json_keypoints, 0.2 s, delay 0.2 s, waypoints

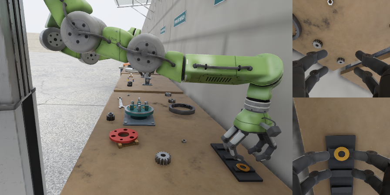R 590 -432 50, 0 0 -100, -97 26 0, 36, tips 19 -26 130, 18 26 131, -18 26 131, -18 -26 131. L 542 349 193, 40 13 -91, -48 87 -9, 52, tips 18 34 146, 18 -34 147, -18 -34 147, -18 34 147. Base. Camera 152 -779 346, 32 91 -26, 95 -32 5
{"right": {"points": [590.0, -432.5, 170.1, 616.8, -439.5, 50.1, 562.7, -425.2, 50.2], "thumb": [18.6, -26.2, 130.3], "index": [18.4, 25.8, 130.8], "middle": [-18.4, 25.9, 130.7], "ring": [-18.4, -25.9, 130.6]}, "left": {"points": [493.6, 333.5, 301.4, 524.6, 380.4, 189.5, 559.4, 317.9, 196.0], "thumb": [18.4, 33.9, 146.5], "index": [18.4, -33.9, 146.5], "middle": [-18.4, -33.6, 146.5], "ring": [-18.4, 33.9, 146.5]}, "base": [0.0, 0.0, 0.000]}

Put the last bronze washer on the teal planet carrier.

{"right": {"points": [589.0, -434.0, 138.1, 611.2, -440.1, 18.2, 567.1, -428.4, 18.1], "thumb": [18.6, -19.2, 130.3], "index": [18.4, 20.8, 130.8], "middle": [-18.4, 20.9, 130.7], "ring": [-18.4, -20.9, 130.6]}, "left": {"points": [493.9, 334.0, 301.3, 524.8, 380.6, 189.2, 559.5, 318.5, 195.8], "thumb": [18.4, 34.2, 146.8], "index": [18.4, -34.2, 146.6], "middle": [-18.4, -33.3, 146.7], "ring": [-18.4, 34.2, 146.6]}, "base": [0.4, 0.1, 0.000]}
